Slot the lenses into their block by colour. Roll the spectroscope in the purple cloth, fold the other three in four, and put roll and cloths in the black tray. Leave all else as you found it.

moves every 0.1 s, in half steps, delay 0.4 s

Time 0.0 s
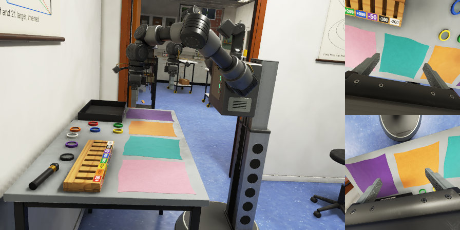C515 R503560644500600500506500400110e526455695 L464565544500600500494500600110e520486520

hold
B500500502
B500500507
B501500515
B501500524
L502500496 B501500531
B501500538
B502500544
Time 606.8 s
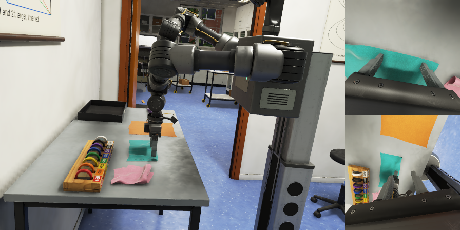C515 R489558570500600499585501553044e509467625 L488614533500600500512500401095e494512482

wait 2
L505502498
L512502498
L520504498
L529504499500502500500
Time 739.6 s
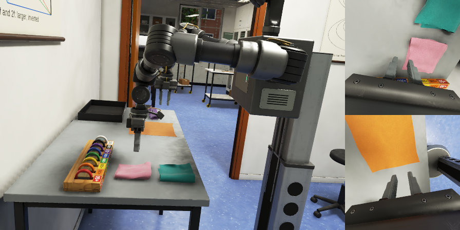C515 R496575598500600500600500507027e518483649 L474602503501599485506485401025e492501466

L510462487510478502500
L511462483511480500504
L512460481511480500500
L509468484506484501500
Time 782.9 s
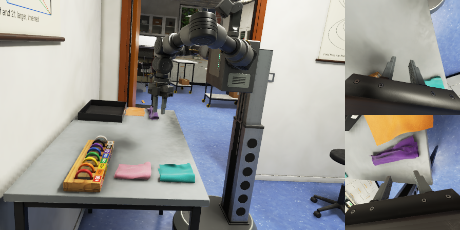C515 R486587730501587450499550587055e531504802 L491577559500600500583500444033e527483516

B510499435
L502498501 B510499439
R503498499 B508500449
B506500463
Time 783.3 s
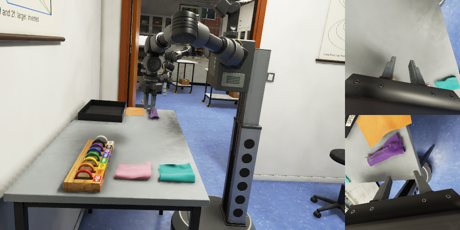C515 R494587744494587451510549586055e545504808 L476577574500600500575500434033e509483525

B503500479
R500498496 L502500496 B506500493
R498498495 L502500494 B517500500
B532500501
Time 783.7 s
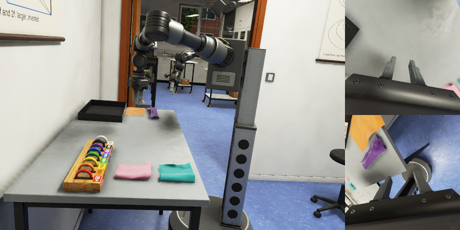C515 R508587761486587452525550583055e570504814 L460577596500600500562500422033e483483543

B542500500
B544500500
B536500500
B521500500
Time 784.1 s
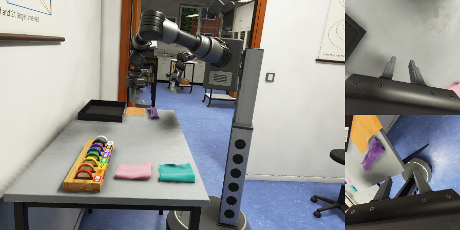C515 R506586763484587453526550583055e572504816 L455576599499600500560501420033e475483547

B507500505
B503500518
L513494495 B505500536
L498502495 B509500552
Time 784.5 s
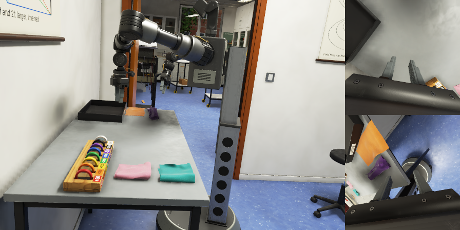C515 R486588767485587453527550582055e555504820 L435578604501600500560499420033e458483551

R484506497499498497500 B512501560
B513501562
B511500555
B508500543
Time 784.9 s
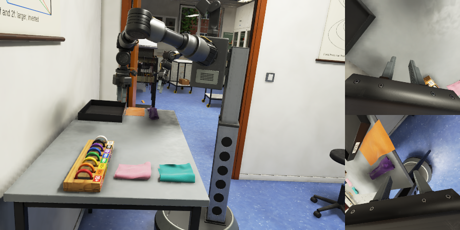C515 R480586761487587452520550584055e543504819 L441576594499600500566501425033e461483546

L507494503499500502500 B504500526
hold
R499502506 L496500505
L498500504
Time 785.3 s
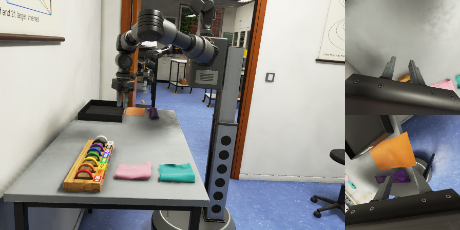C515 R456587744498587450505550586055e509504813 L447577573500600501578500438033e478483529

hold
hold
hold
hold
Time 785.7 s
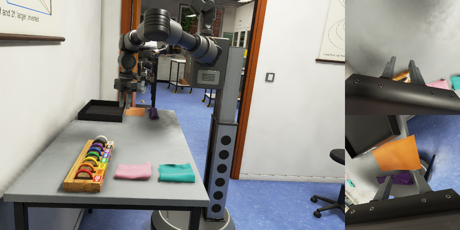C515 R453587742499587450503550587055e501504810 L449577570500600500580500440033e483483526

hold
hold
hold
R498508506491498501500
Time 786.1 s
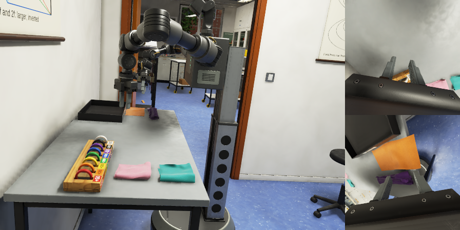C515 R454587742499587450503550587055e502504811 L449577570500600500580500440033e483483526

R493516512483496499497
R490524518472494499500
R489530521468492499500
R488532523465492500500
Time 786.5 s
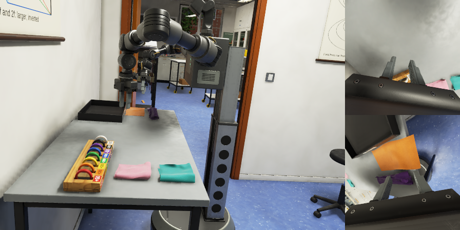C515 R454587742499586449502551586055e502504811 L449577571500600500580500440033e483483526

R486530522465492500500
R489530517466494499500
R489534511466496499500
R491538507466498499497
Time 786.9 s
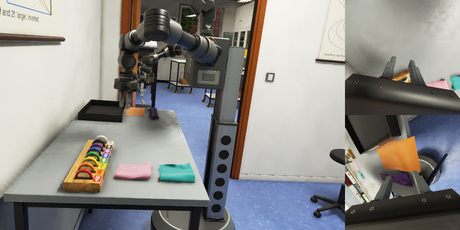C515 R451593746503574432499568574052e503508811 L449577571500600500580500440033e483483526

R491538505464500498500
R490538502464502498500
R491538501464500498500
R494538499464500498500
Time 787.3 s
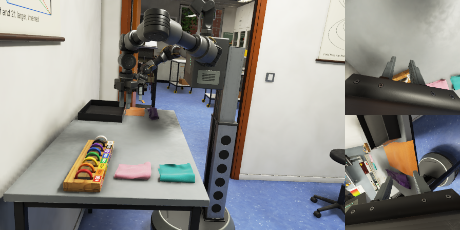C515 R449600749506554416496584554052e498514809 L449577570500600500580500440033e483483526

R496538498466502499500
R500534496470502498500
R501524494477500497500
R500512496487500499500
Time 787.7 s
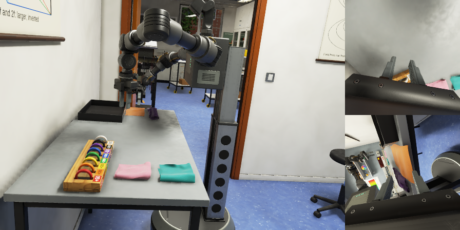C515 R447608750508529405498596529049e492530803 L449577571500600500580500440033e483483526

R499504497496502500500
hold
hold
R500500500500500500497
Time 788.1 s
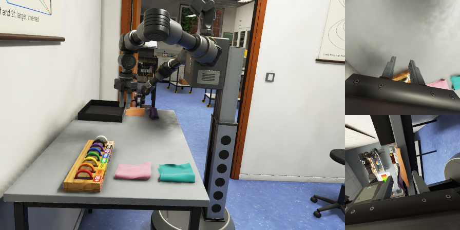C515 R447615749508510401499600510049e491548794 L449577571500600500580500440033e483483526

R501500494
R500500489
R500498489
R500498489
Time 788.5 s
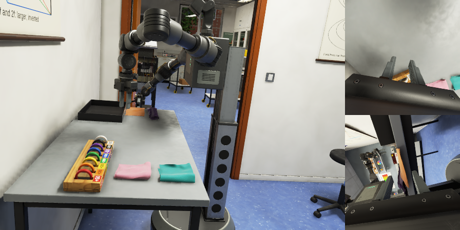C515 R447615749507509401499600509049e492550794 L449577571500600500580500440033e483483526

R500500489
R501500487
R501500487
R500500489
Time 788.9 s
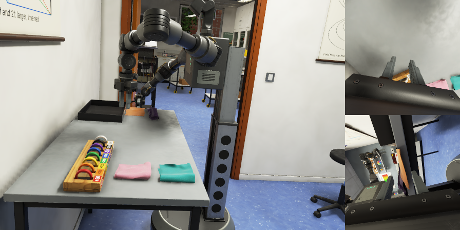C515 R447615747507509401499600509046e492550794 L449577570500600500580500440033e483483526

R500500489
R501500487
R501500487
R500500489
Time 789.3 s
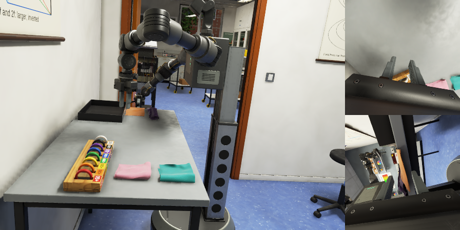C515 R447615744507509401499600509046e492550794 L449577570500600500580500440033e483483526

R500500489500500500495
R500498489
R499498491500500500492
R501498494
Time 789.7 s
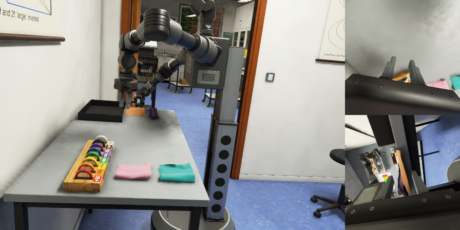C515 R447615742507509401499600509046e492550794 L449577570500600500580500440033e483483526

R502498496500500500495
R501498498
R500496500500500500496
R500494500
